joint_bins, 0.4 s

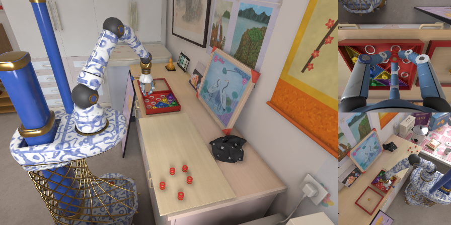R joints -47 36 0 99 2 46 -15, 382 352 77, -3 0 -100, 49 87 -2, 20, tips 0 -18 146, 15 9 146, -16 9 146. Torso joints 524. Base. Camera 223 -821 723, 22 79 -56, 97 -25 4

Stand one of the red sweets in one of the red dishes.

128 129 129 127 129 128 128 9 128 128 128 128 128 128 128 128 128 128 128 128 128
